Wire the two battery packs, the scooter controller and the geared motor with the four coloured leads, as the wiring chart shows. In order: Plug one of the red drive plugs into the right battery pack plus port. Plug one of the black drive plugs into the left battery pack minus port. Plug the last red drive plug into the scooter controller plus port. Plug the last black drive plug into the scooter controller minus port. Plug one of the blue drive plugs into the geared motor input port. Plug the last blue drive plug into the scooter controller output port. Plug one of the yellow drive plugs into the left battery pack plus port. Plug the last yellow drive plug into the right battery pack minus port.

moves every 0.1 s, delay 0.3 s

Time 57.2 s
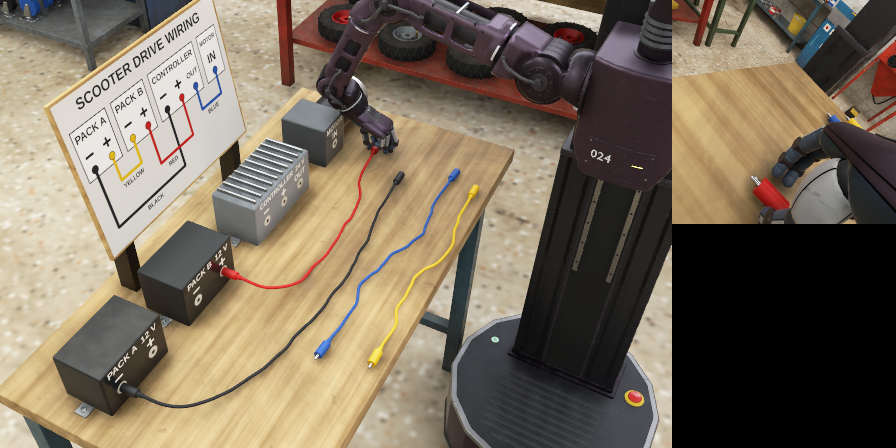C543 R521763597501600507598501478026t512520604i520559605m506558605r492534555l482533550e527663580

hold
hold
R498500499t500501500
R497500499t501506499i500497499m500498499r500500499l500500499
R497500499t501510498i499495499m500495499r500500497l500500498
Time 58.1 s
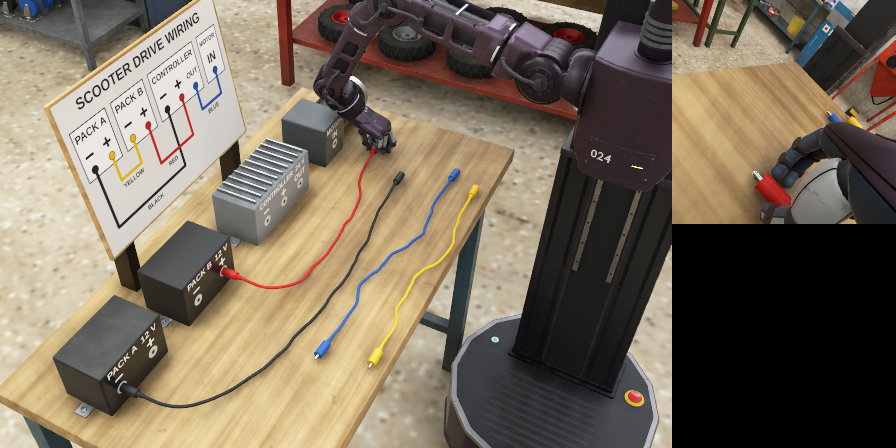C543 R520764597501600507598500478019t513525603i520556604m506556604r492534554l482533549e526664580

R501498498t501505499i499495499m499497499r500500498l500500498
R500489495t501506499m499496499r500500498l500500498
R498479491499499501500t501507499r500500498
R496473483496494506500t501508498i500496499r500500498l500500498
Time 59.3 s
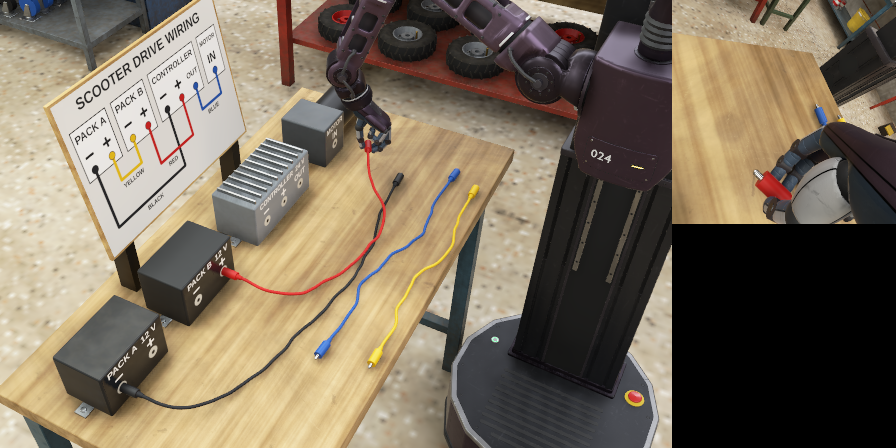C543 R515750580478597492597523504012t513529603i520553605m505553605r492535548l482534543e534643576

R481501450502474510500
R480505451501473509500
R480508454500472509500
R479512461497473509500
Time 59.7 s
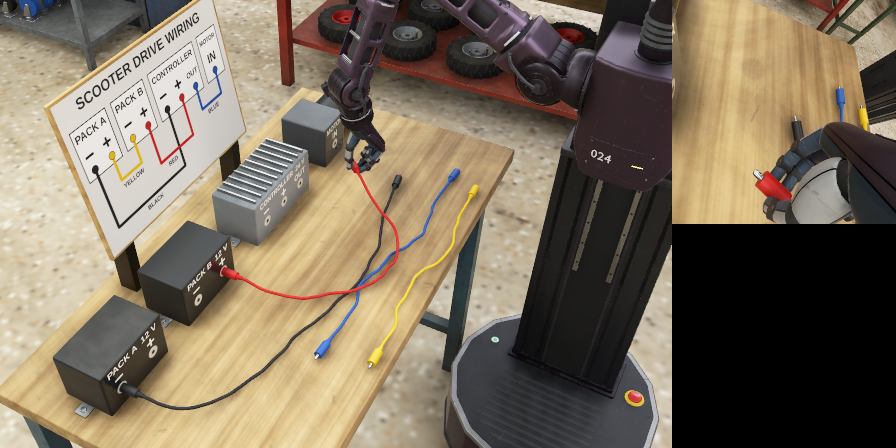C543 R507747556464591479581541541012t513529603i520553605m505552605r491536547l482535543e531638565

R480515469495474509500
R483517482494480507500
R487516493495487505500
R493510499
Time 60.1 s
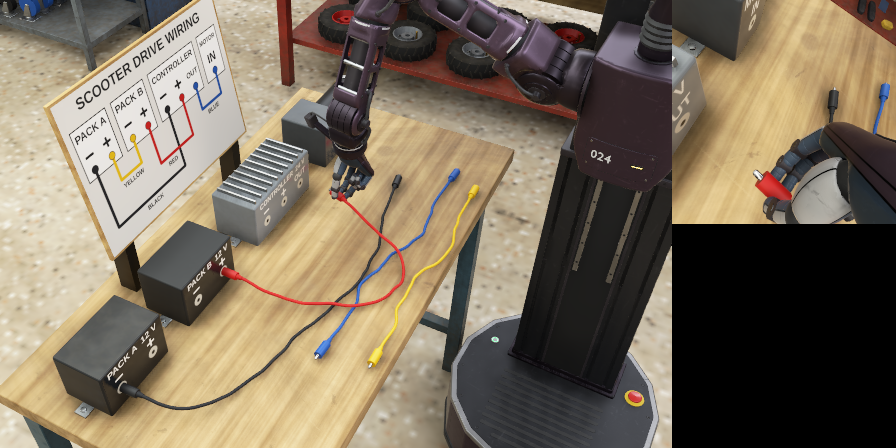C543 R498750538464587466554549568012t513529603i520553605m505552605r491536547l482535543e525641552

hold
hold
hold
hold
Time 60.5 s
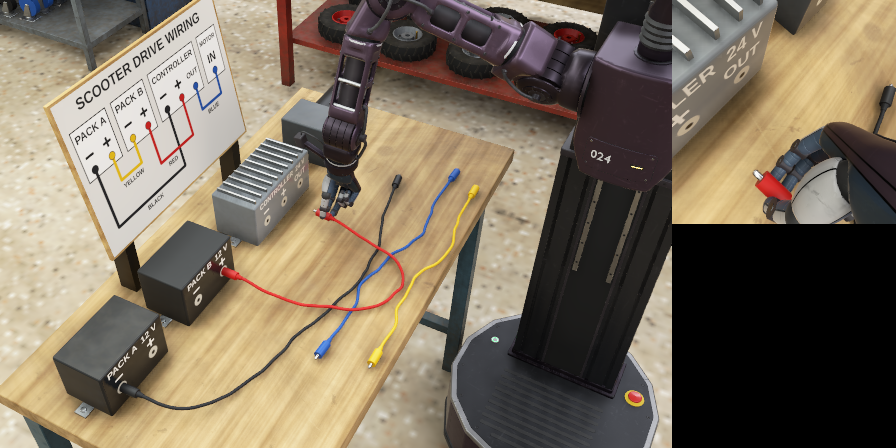C543 R493756532467582453536557574012t513529603i520553605m505552605r491536547l482535543e522646550

hold
R501500501
hold
R501500500
hold
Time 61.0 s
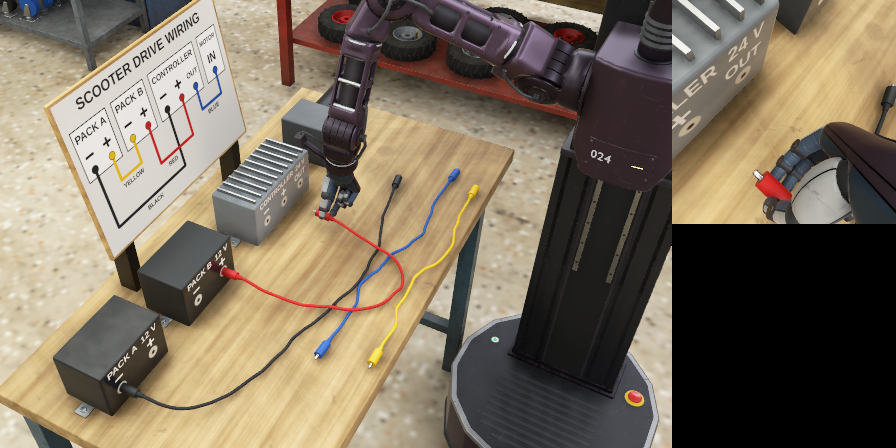C543 R492756532466582453536557574012t513529603i520553605m505552605r491536547l482535543e522646550

hold
R489499505500497500500
R478499511500495500500
R472500514499494500500t502509497i499494499r500501500
R474500514499495500500
R479499510
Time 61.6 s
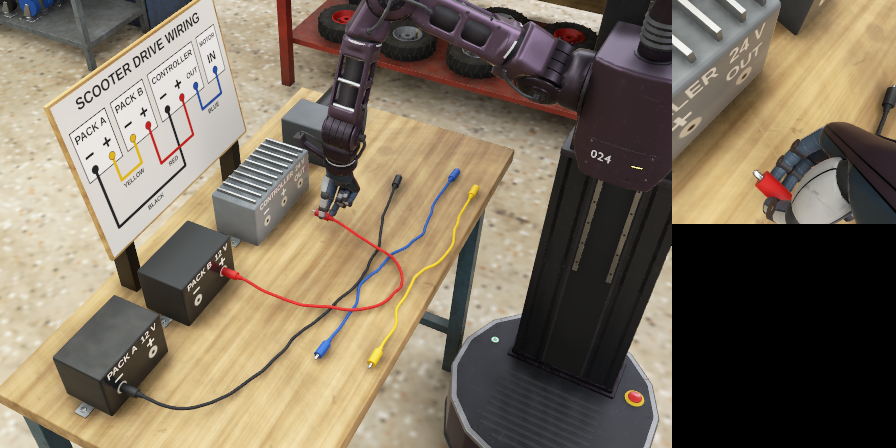C543 R491756533467582453535557574012t513529603i520553605m505552605r491536547l482535543e522647552

R486499507
R492499503
R495499502
R497499502
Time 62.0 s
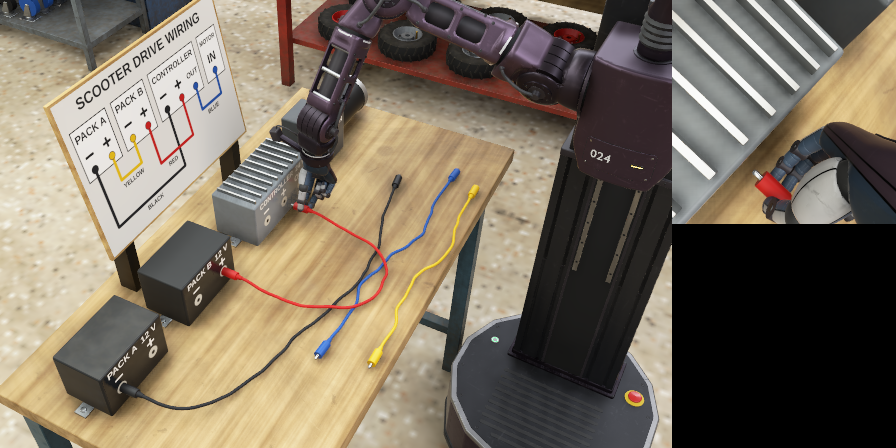C543 R481756538471581450530558576012t513528603i520553605m505552605r491536547l482535543e522654562

R498499501
R499499501
R499500500
hold
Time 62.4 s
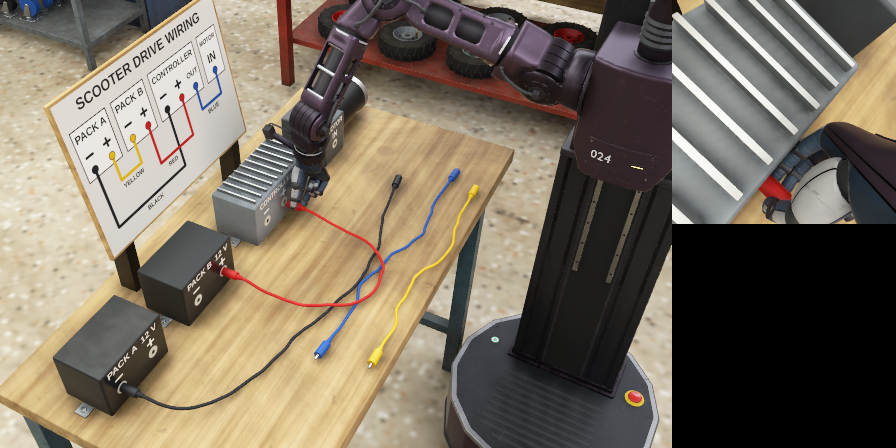C543 R478756540471581450530558576012t513528603i520553605m505552605r491536547l482535543e522655564

hold
hold
Rt504520492i499490496m500491496r500499501l500500501
Rt506532483i498483493m499484492
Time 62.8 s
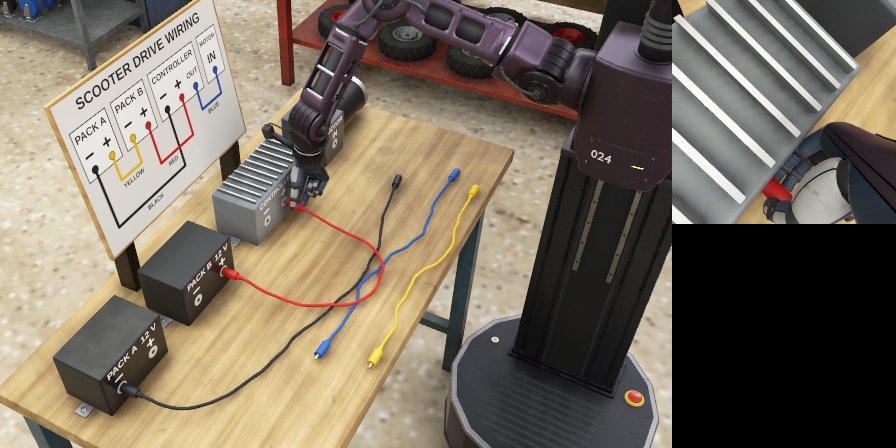C543 R477756540470581450530558576012t512528603i519553605m505552605r491536547l482535543e522656564

R499499501500501500500t507537477i497480491m499481490
R497499502500503499500t508537476i497479490m499481489r500501499
R495499502500505499500t508537476m500481489l500500499
R495499503500505500500i501480491
R494499503500504501500
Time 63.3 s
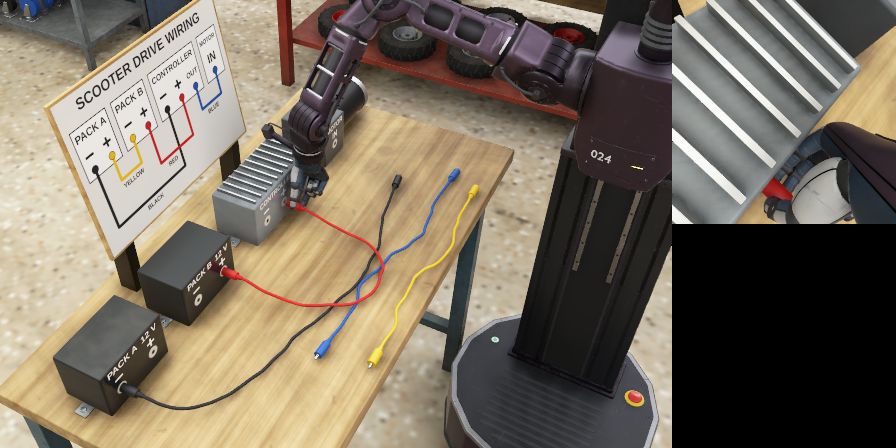C543 R477756540470581450530558576010t512529603i518552605m504551604r491535548l481535543e522656564

R492499503
R490498502501501502500i491480491
R489497502t508537477i491484493
R492498501
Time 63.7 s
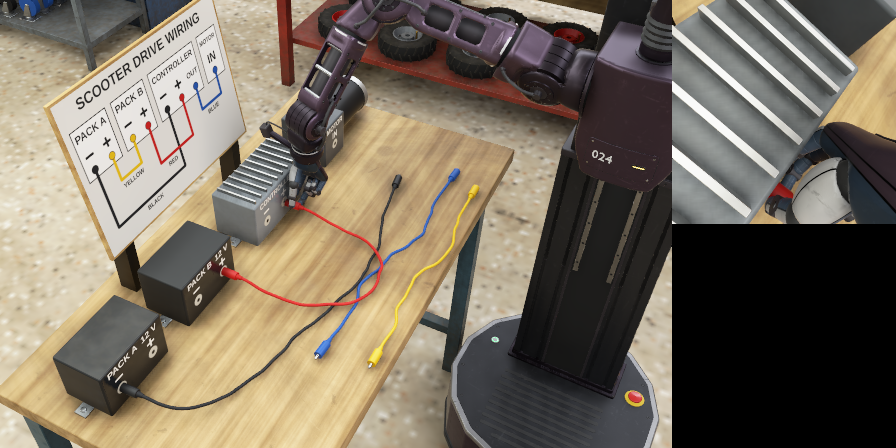C543 R477756541469582452536557574009t511530603i526550604m507552604r492536547l481535543e521657564

R496498500500500502500i497481491
R498498499
hold
hold
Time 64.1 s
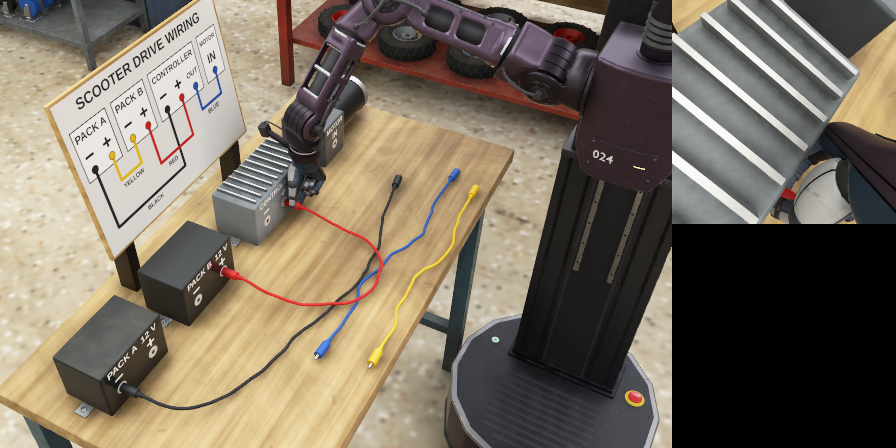C543 R476756541468582453536557574009t507530603i521551605m506552604r492536547l481535543e521658564

R496498499
R495498499
R494498499
R493498499
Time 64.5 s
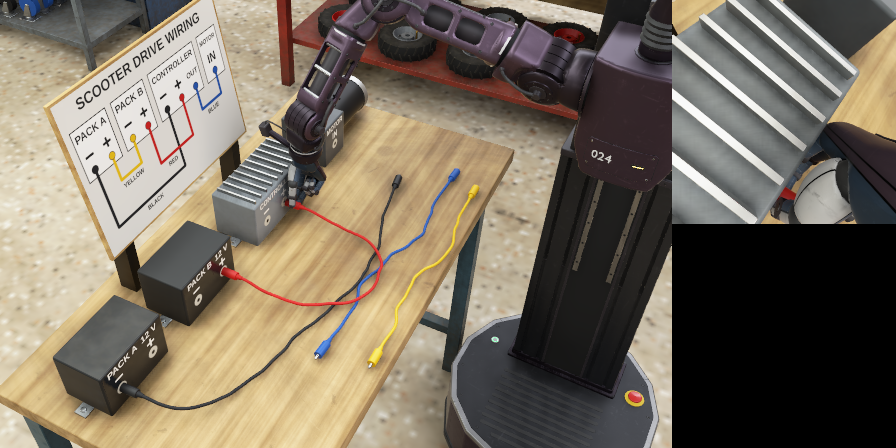C543 R476756541467582453536557574009t506530603i517551605m506552604r492536547l481535543e521657564

hold
R493499499
R494499500t512536478i500479490
R495499501
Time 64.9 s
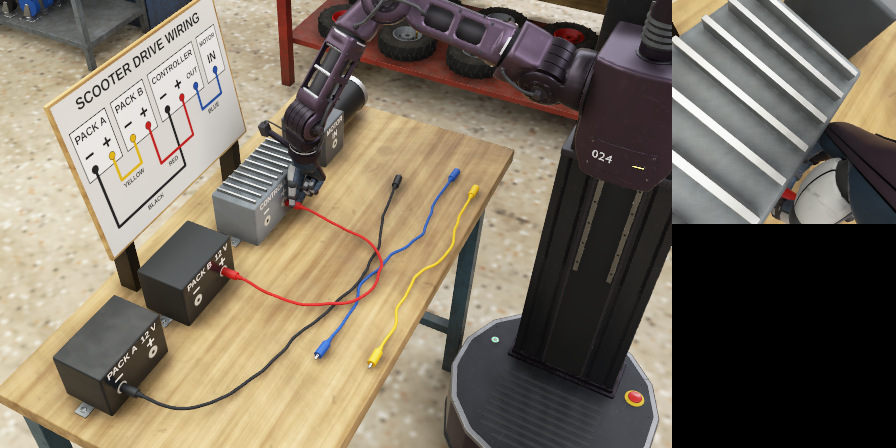C543 R475756541467582453536557574009t506530602i516551605m506552604r492536547l481535543e521657564

R494498500
Ri498481491m498479489
R496498498
R498498498
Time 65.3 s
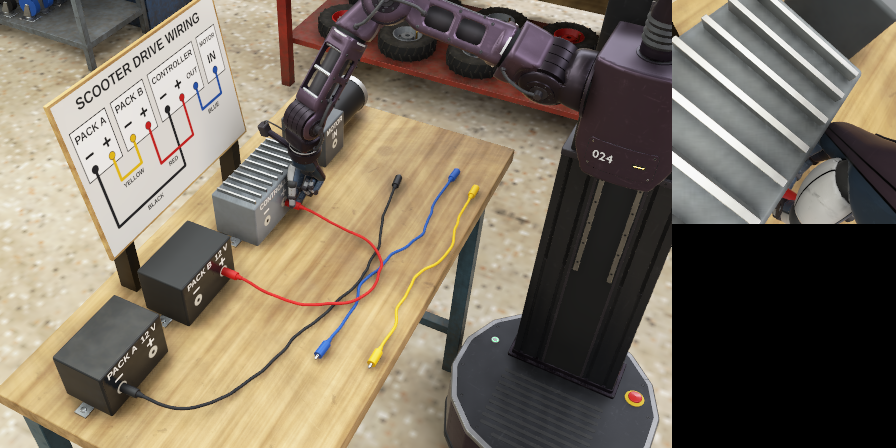C543 R475756541467582453536557573009t505531602i518551605m506552604r492536547l481535543e521658564

R498498498i495483492
hold
hold
R496498498
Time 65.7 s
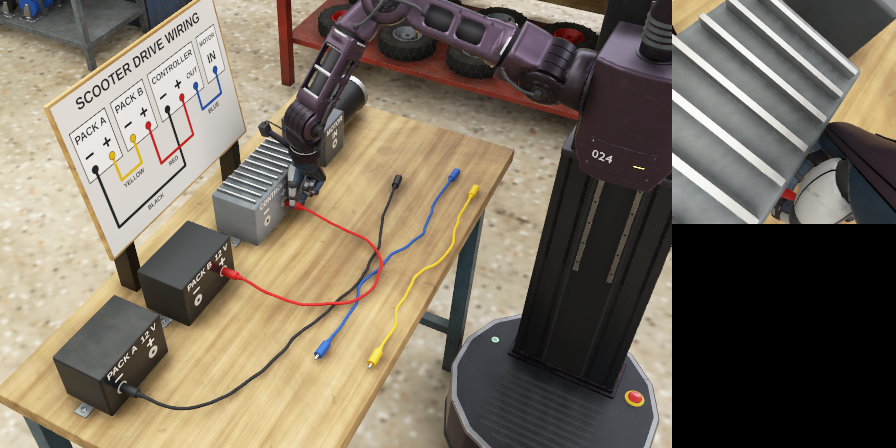C543 R475756541467582453537557573009t506530602i522550605m504552605r492536547l481535543e521657564

R495497498
R494497498
R493498498i495481491
hold
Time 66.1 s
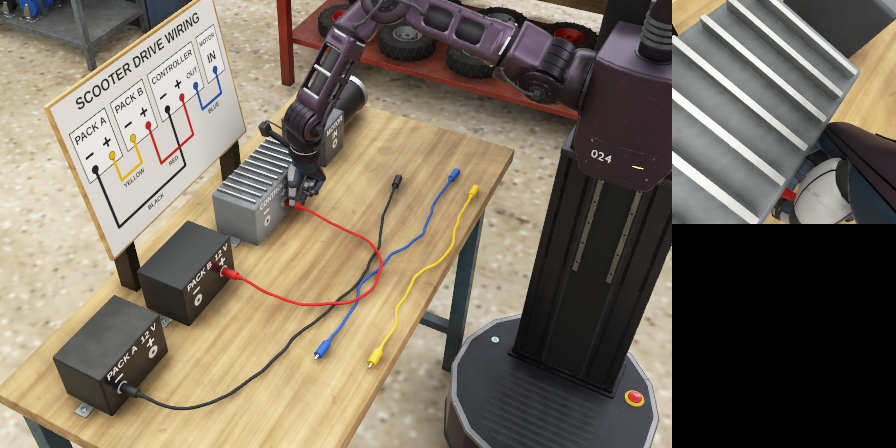C543 R475756541467582453536557573009t506531602i521551605m504553605r492536547l481535543e521657564

R493499499
hold
R492498500
hold
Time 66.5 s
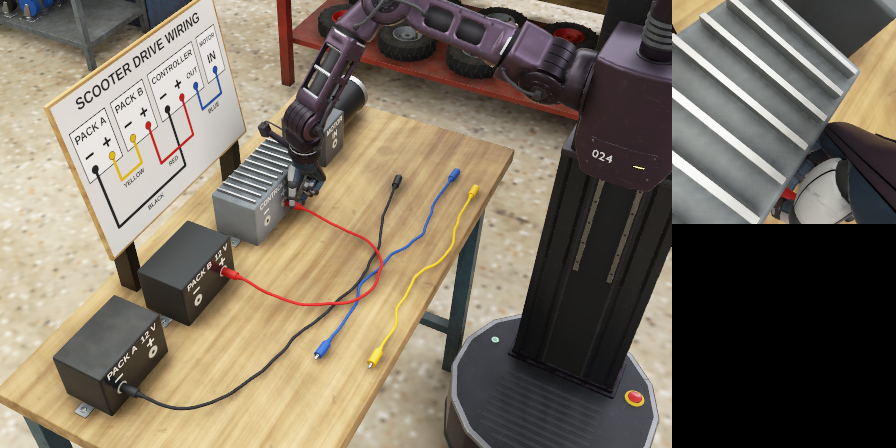C543 R476756541467582453537557573009t506530603i524550605m504552605r492536547l481535543e521658564

R492497499
R494498498
R496498497
hold
R496498498
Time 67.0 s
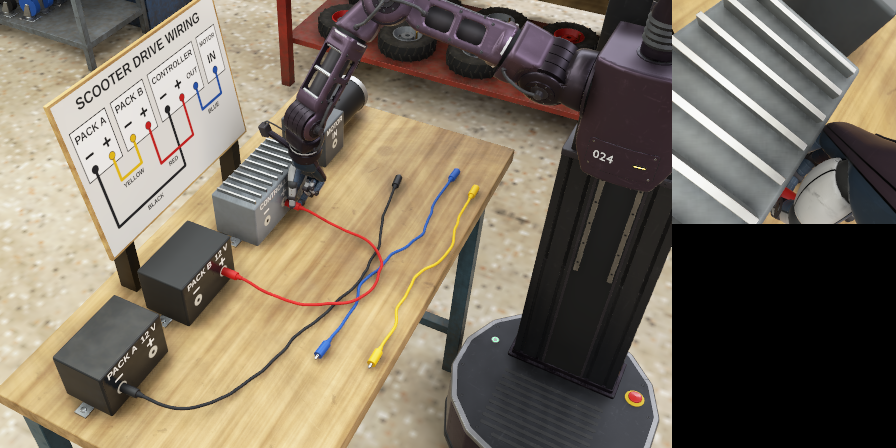C543 R476756541467582453538557573009t506530603i524550605m504552605r492536547l481535543e521658564

hold
R496498498
hold
R498498497
R501498496
R502498495
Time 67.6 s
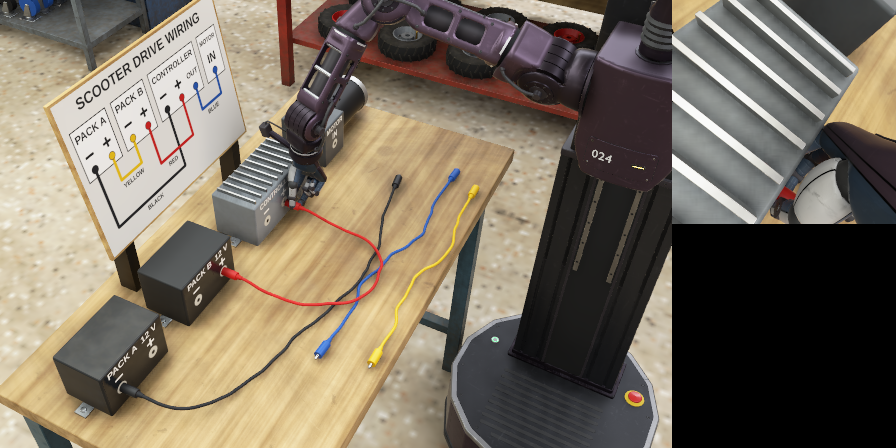C543 R476756541467582453537557573009t507530603i524550605m504552605r492536547l481535543e521657564

hold
Rt504521491i495491496m500489495
R501498496t499500500i499500500m500499500
Rt499498500i500502500m500502500
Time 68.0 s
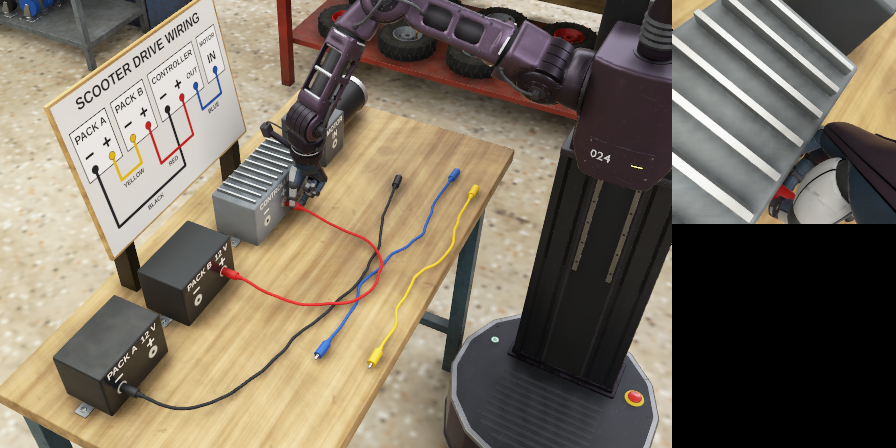C543 R476756541466582453537557573009t508530603i525550604m504552605r492536547l481535543e521656563

Rt499496500i501503500m500504500
Rt500493500i499504500m500506500r500500501l500500501
R501499499t502493501i498504500m500506500r500498505l501497503
Rt503496501i496503500m501501500r500499503l500499503
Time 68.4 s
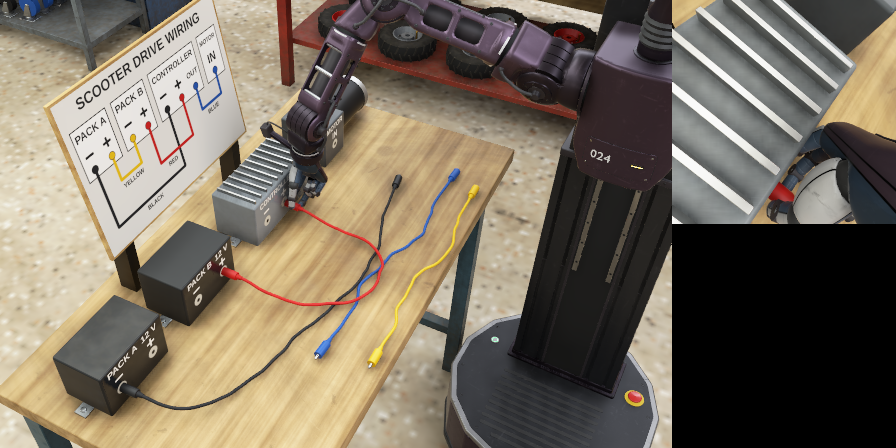C543 R476756540466581453536558573014t509528603i525554605m504554605r492536547l481535543e521656563

Rt503499501i496501500m501498500r500498505l501499505
R502499499r500499504l501500504
R503499498t502500500i498499500r500499504
R504499498l500499502
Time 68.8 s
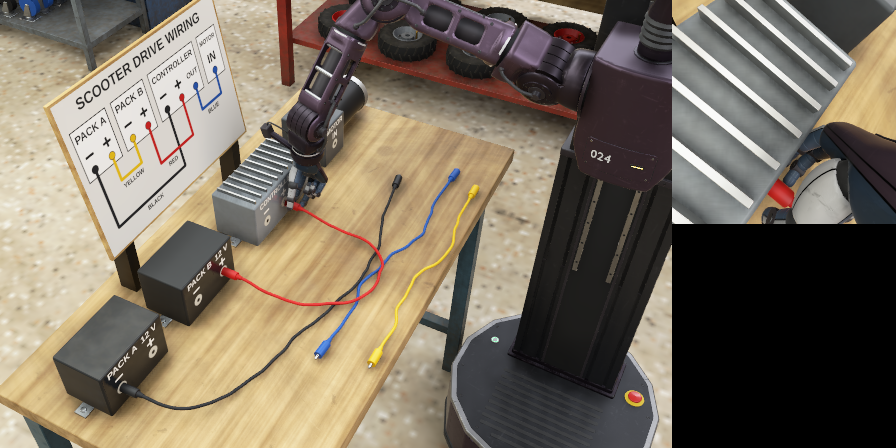C543 R476756539466581452535558574025t510521604i522558605m505559605r492535551l481533545e521656563

Rl500500501
Rr500500501l500500501
hold
hold
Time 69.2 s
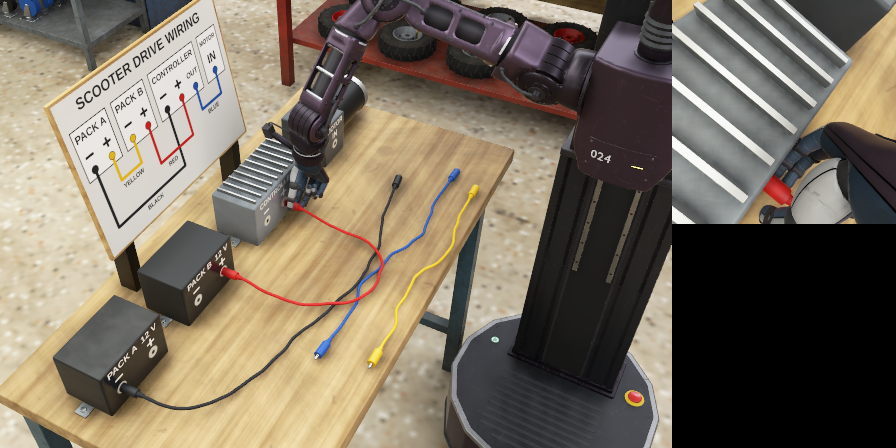C543 R477756539466581453535558574023t512522604i520557605m505557605r492534555l482533549e521655562

R503493498
R508488496
R517487492499501498500
R526491488498502496500
R533498485
R534504484
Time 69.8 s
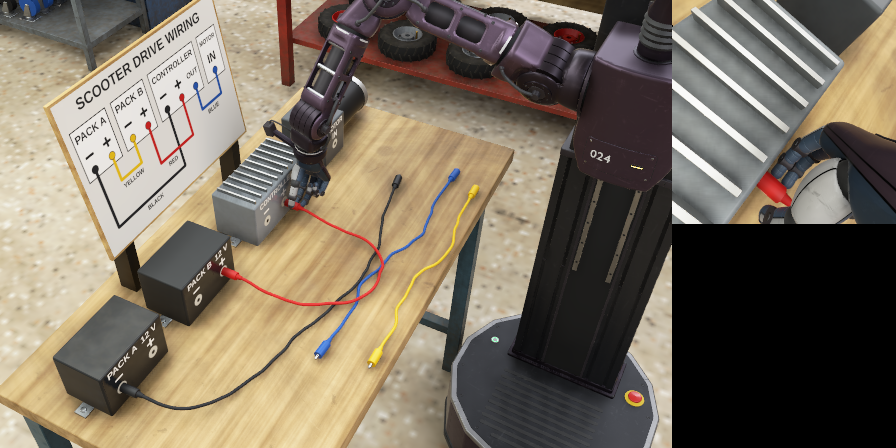C543 R478754539466581453536558574024t513522604i520558605m505557606r492534555l482533550e522653562

R524505489
R510502495
hold
hold
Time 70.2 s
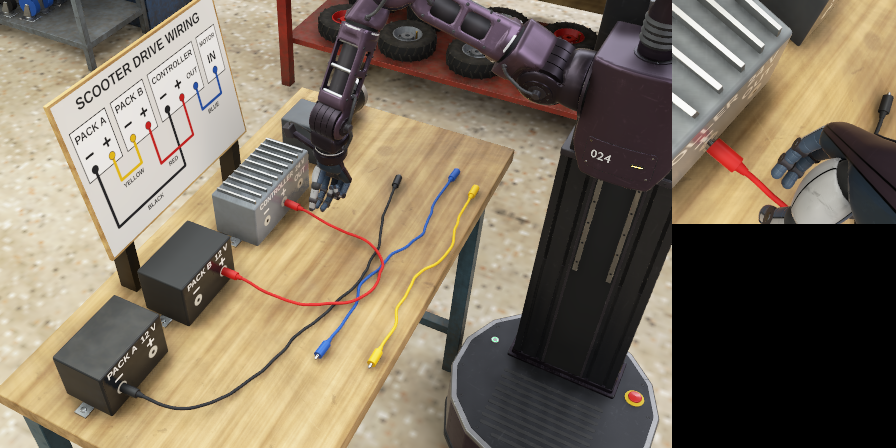C543 R490752533468582452539558572023t513522604i520557605m505557605r492534555l482533550e524647558

hold
R487499507
R473498514
R466500518
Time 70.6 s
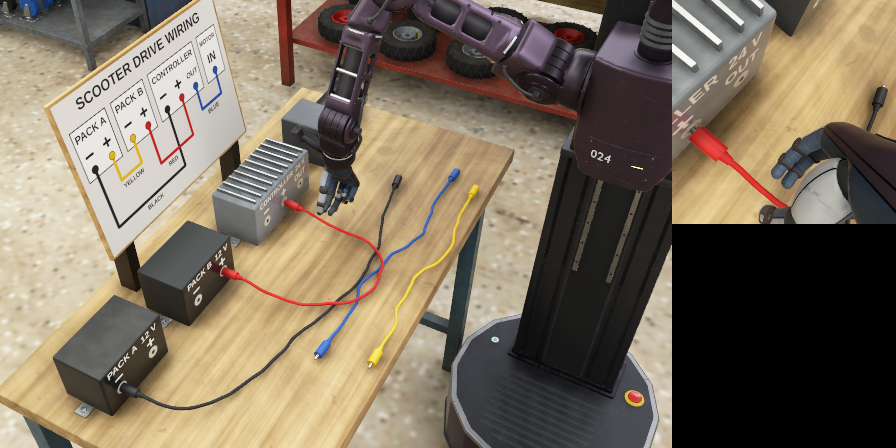C543 R492753532468582452539558572023t513522604i520557605m505557605r492534555l482533550e523646556

R469502516
R480506510
R490508505
R497508502
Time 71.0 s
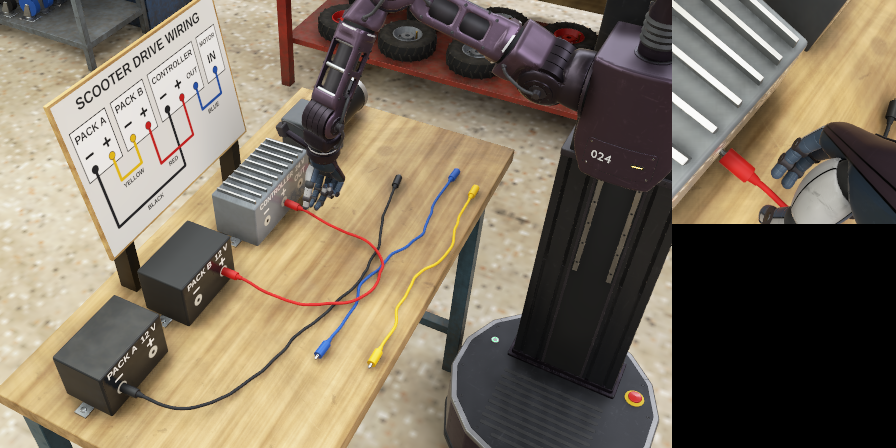C543 R483753537469582451539558572023t513522604i520557605m505557605r492534555l482533550e523651562

R499505500
hold
hold
hold
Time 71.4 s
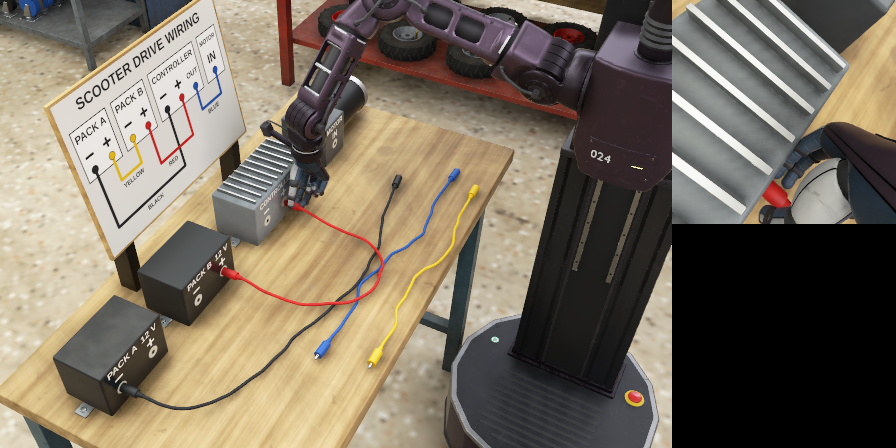C543 R477756540469582452539558572023t513522604i520557605m505557605r492534555l482533550e522657565

hold
hold
R501499499
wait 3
Rt500504500i500496500m500494499
hold
Ri500496500m500495500
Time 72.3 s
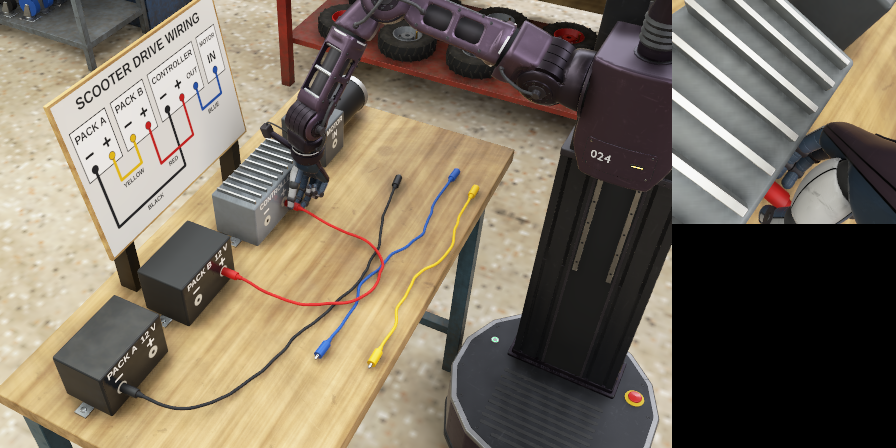C543 R477756540468582452539558572023t513522604i520557605m505557605r492534555l482533550e522657565

Rt500503500i500496500
Rt500501500i501500500m500501500
Rt500504499i500499500m500498499r500500499l500500499
Rt501509498i499497499m500496498r500500497l500500498
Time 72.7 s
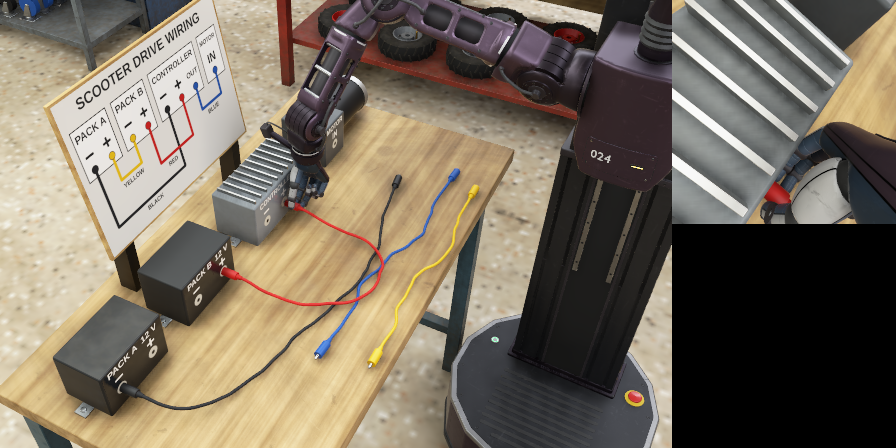C543 R477756540468582452539558572016t513525604i520553605m505552605r492534555l482533550e522657565

Rt501510497m500495498l501500498
Rt501511497i499495499m499493498l501500498
R501499500r500500498l501500498
Rr500500498
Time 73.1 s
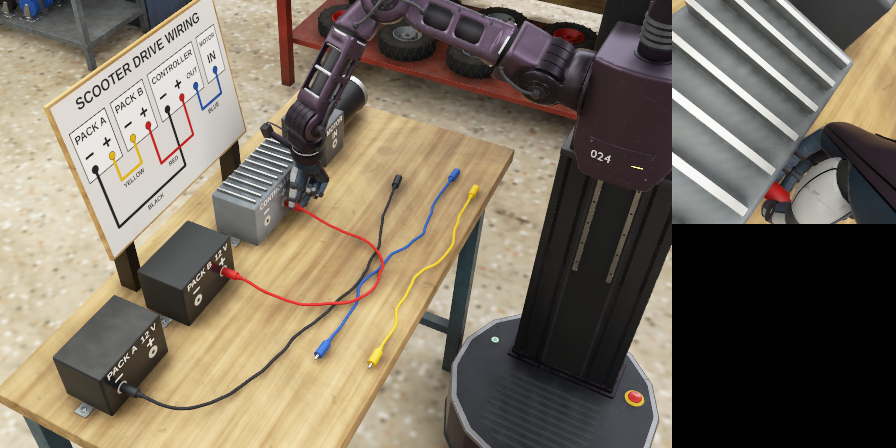C543 R477756540468582452539558572013t513527604i520552605m506552605r492534554l482533549e522657565

R501498500r500500498l500500498
Rr500500498l500500498
R501499500
Rr500500498l500500498
hold
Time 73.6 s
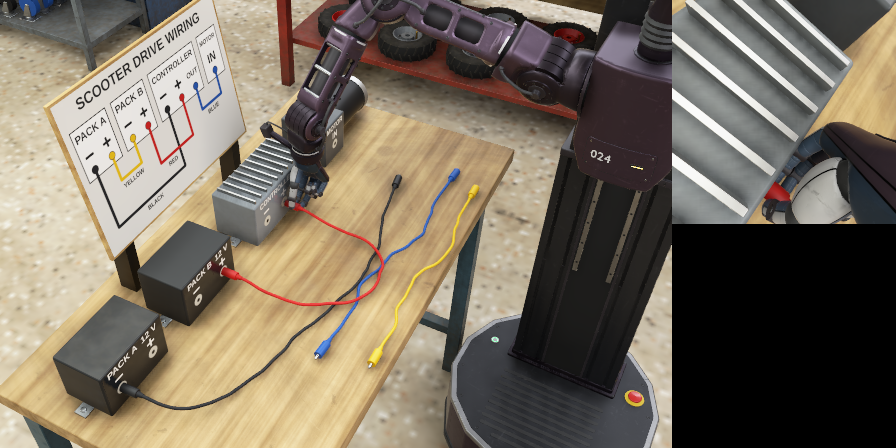C543 R477756540468582452539558572012t513527604i519551605m505551605r492534551l483533546e522657565

hold
Rt501515495i499494498m500492497r500501499l500501499
Rt503527488i498487495m500486493l500501500
Rt506539476i497480490m499480488l500501500
R499499500r499501499l500501500
R497499501500501501500t506539476i497480490m498479488
R495498501r500501499l500501499
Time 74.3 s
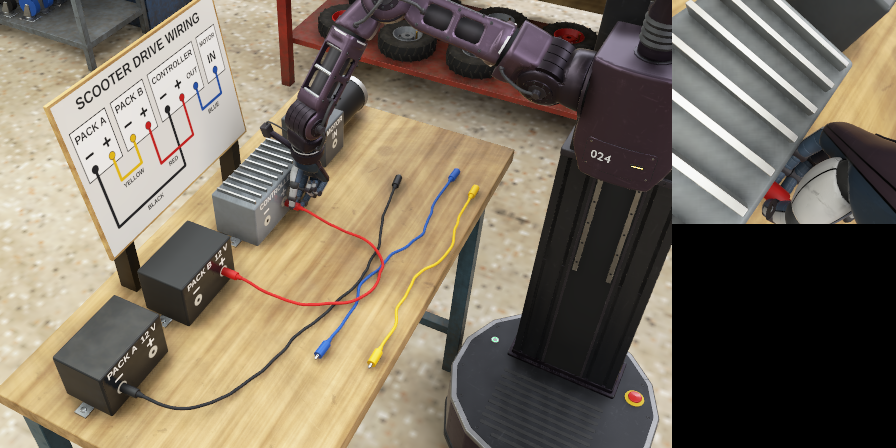C543 R477756540469582452539558572011t512527604i519551605m505551605r492534548l482534543e522657565

R493498502501501501500m498478487r500501499
R493498502
R492498503
R492498503
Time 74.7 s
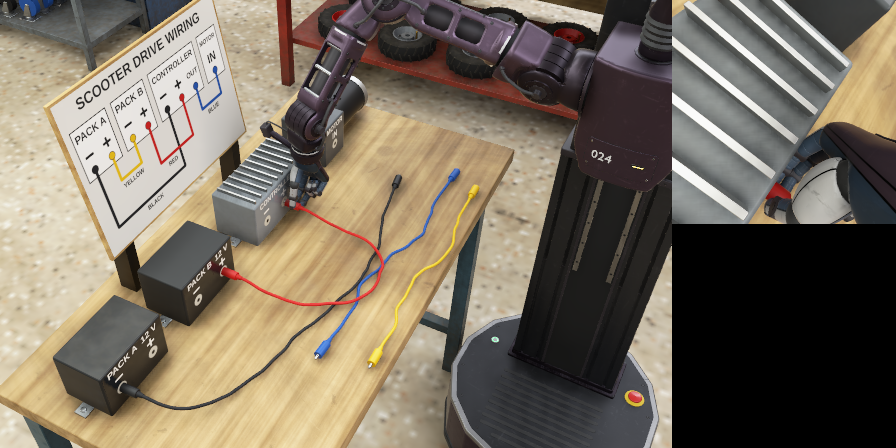C543 R477756540468582452539558572010t511529604i519550605m506551605r491535547l482535543e522657565

R492499502500500502500
R497499500
R500499499
R500500499
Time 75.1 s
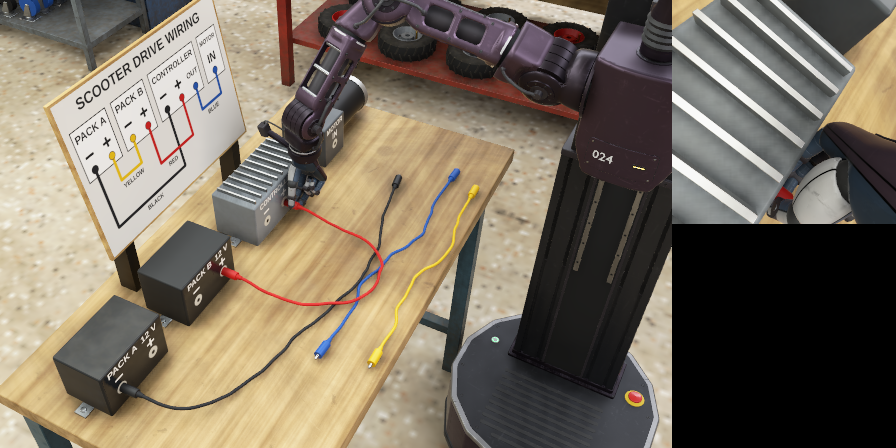C543 R476756541468582453540557572010t510529603i516551605m504551605r491536547l482535543e521658565

hold
hold
R497499500
R495498501
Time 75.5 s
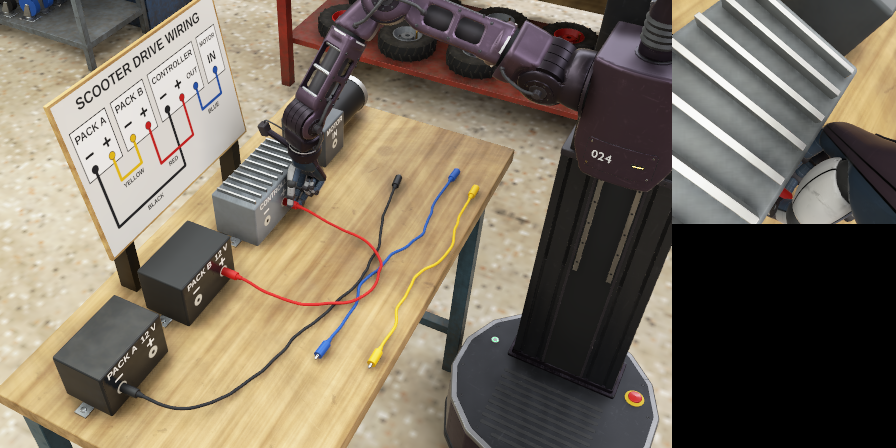C543 R476756541467582452539558572010t510529604i517550605m504551605r491536547l482535543e521658565

R494498500
hold
R494499500
R494500500
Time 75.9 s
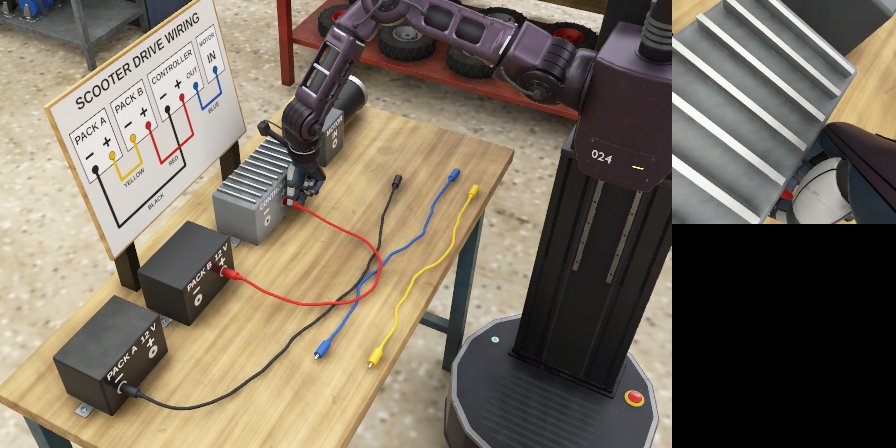C543 R476756541468582453539557572010t510529604i516551605m504551605r491536547l482535543e521658565

R494500501
hold
R494499501
hold
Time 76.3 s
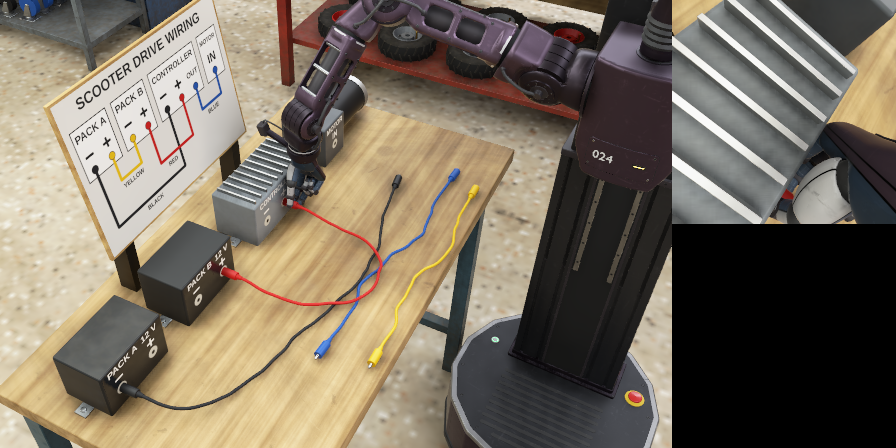C543 R475756541468582453539557572009t509529603i516551605m504551605r491536547l482535543e521659565

R497499500t511538477i500479490
R499499499
hold
hold
hold
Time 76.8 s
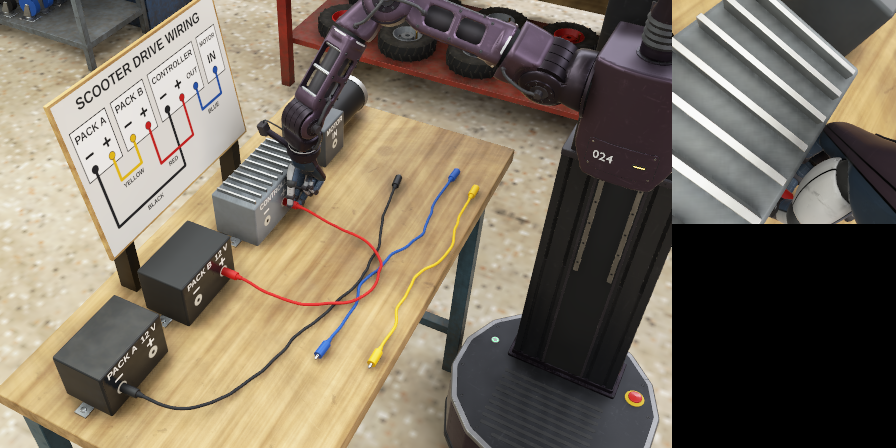C543 R476756541468582452539557572010t510529604i518550605m504551605r491536547l482535543e521658565

R501499498
R503499497
R503499497
Rt505531485i498485494m500483491
Rt501511496i499495498m500494497
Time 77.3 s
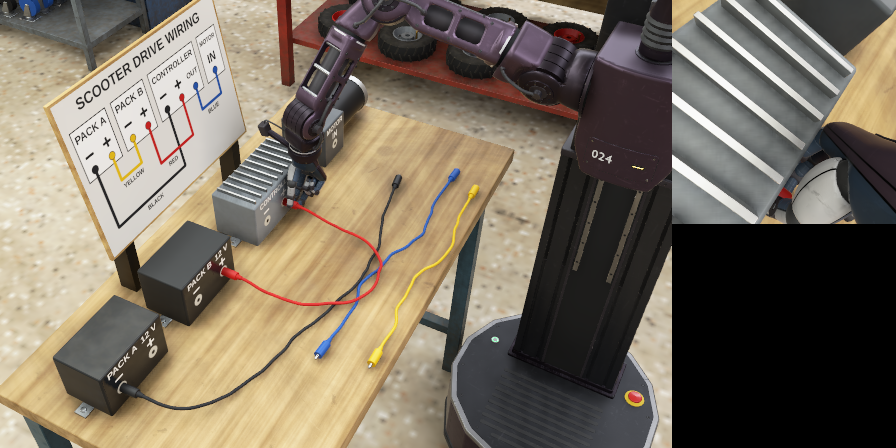C543 R476756541467582452539557572010t511529604i519550605m504551605r491536547l482535543e521658565

Rt499499500i500501500m501501500
Rt499497500i500503500m502503500
R502500499t499496500i500505500m501505500
Rt500494500i500506500m501506500r500500503l500499503
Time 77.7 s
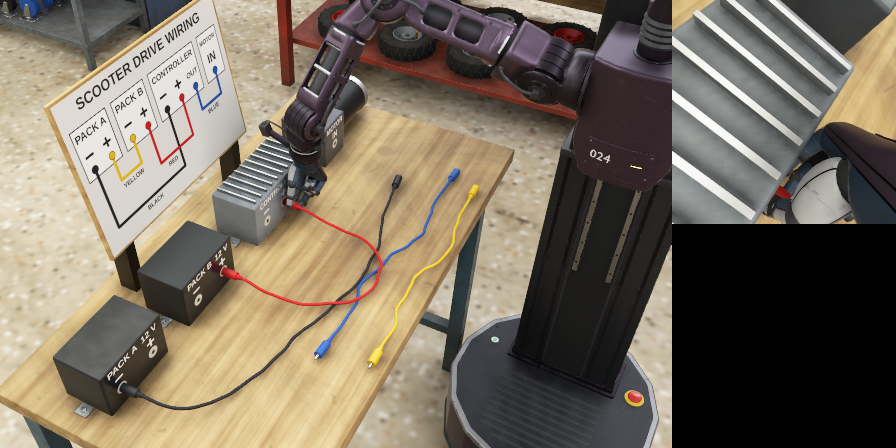C543 R476756540467582453539558572010t513528604i518551605m502550605r491536547l482535543e521657564

Ri501504500r500499503
Rt500498500i501501500m501502500r500498506l501498505
R501499500r500499503l500500503
R503499499
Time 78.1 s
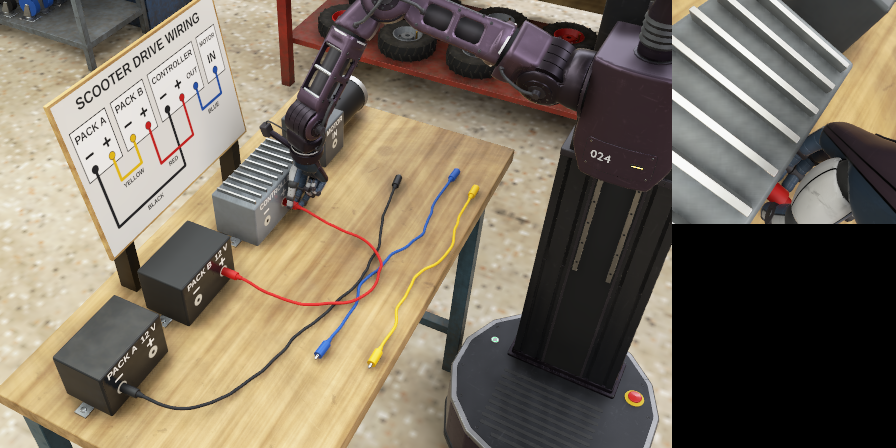C543 R477756540467582453539558572020t512523604i519556605m505555605r491536547l482535543e521657564

R504498498r500500502l500500501
Rl500500501
R502499499
Rr500500502l500500501
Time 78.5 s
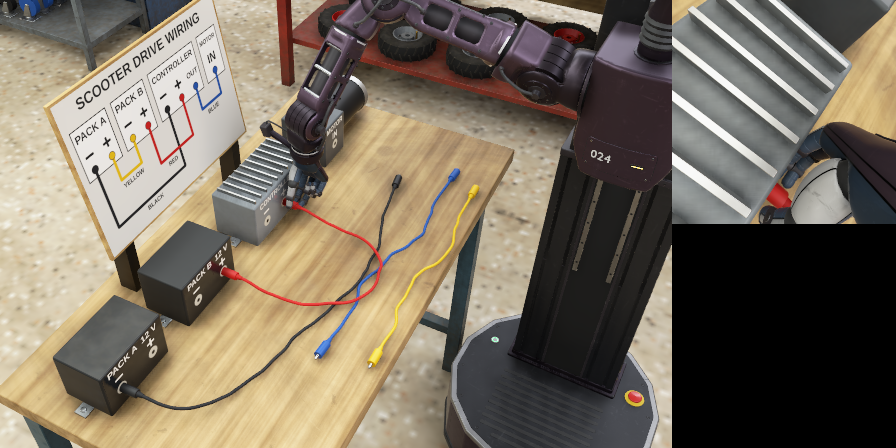C543 R477756540467582453539558572024t512521604i520557605m505557605r492534552l481534548e522656564

hold
Rl501499501
R505494499t500499500i500502500m500501500l501499501
R513483500
R524475503502504499500i500501500
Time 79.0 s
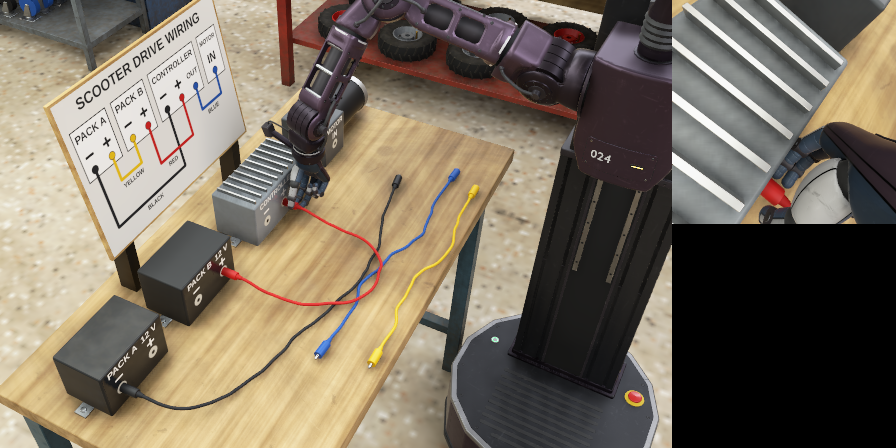C543 R477756540467582453539558572024t512521604i520557605m506557605r492534555l481534549e522656564

R535472507504512496500
R542476511505519494500
R544483514504524492500
R543490517501527491500
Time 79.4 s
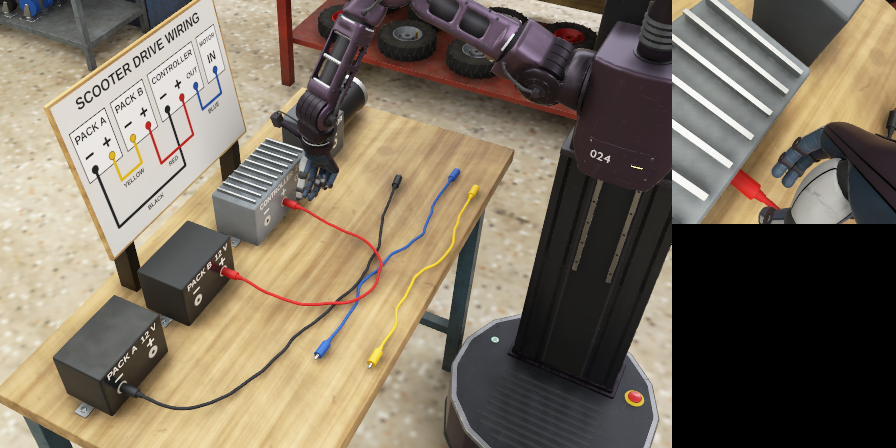C543 R484749541466583455542556571026t512521604i520559605m506558605r492534555l482533550e524649563

R542495518499529490500
R540499519497529490500
R539502518496529489500
R536504517497528488500
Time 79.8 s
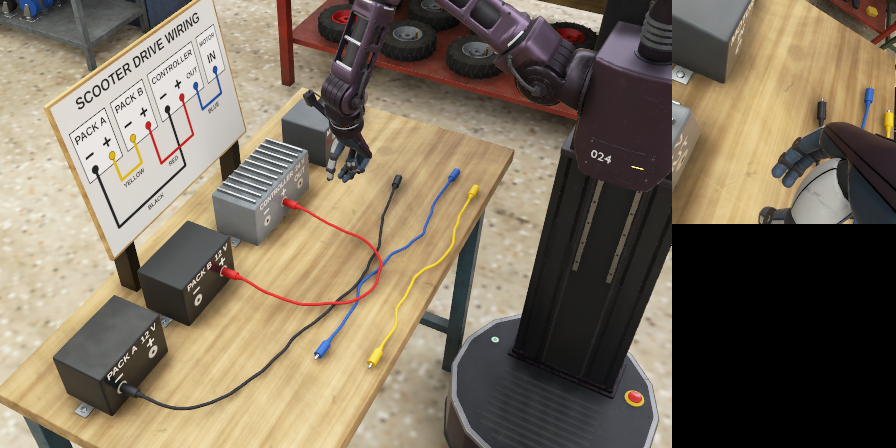C543 R501743547462588470569548554026t512520604i520558605m506558605r492534555l482533550e531637561

R533507516498528486500
R529509515500527484500
R527510514502527483500
R522510511505525482500
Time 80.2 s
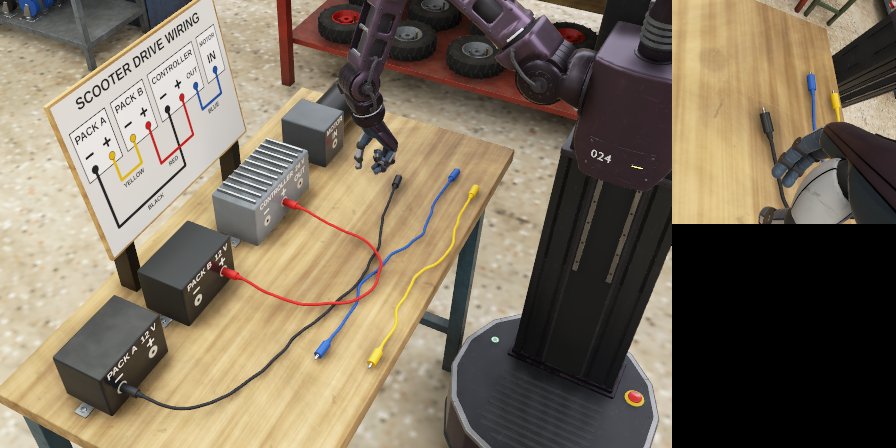C543 R516744555466592481591538519026t512520604i520558605m506558605r492534555l482533550e535635569

R517511509508523480500
R512512506510519482500
R507512503509514486500
R503508500506508491500
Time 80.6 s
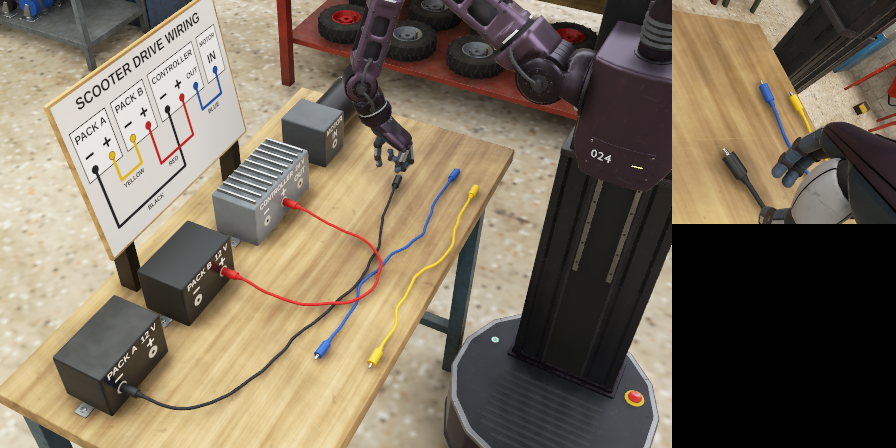C543 R526748561484599494598515485026t512520604i520558605m506558605r492534555l482533550e534640574

R502504500
hold
hold
R500499499
